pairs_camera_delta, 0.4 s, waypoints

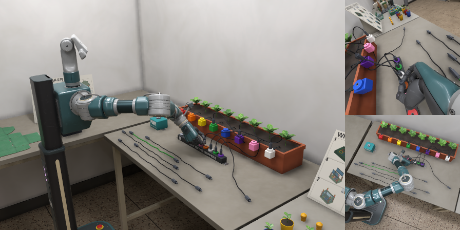R 173 136 1796, 76 47 45, 8 62 -78, 3, tips 20 34 106, 18 58 108, 7 46 63, -10 43 56, -22 42 50. Base. Camera 836, -4 -93 -35

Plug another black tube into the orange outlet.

position x=+7 y=+13 z=-1 rotation rx=-22.3 ry=+2.8 rz=-4.6 grip=-3 thumb thumb_x=+1 thumb_y=+14 thumb_z=-7 index index_x=+2 index_y=-12 index_z=-7 middle middle_x=+0 middle_y=+0 middle_z=+0 ring ring_x=+0 ring_y=+0 ring_z=+0 little little_x=+1 little_y=-1 little_z=+0 | base forward=+0 left=+0 turn_left=+0.0
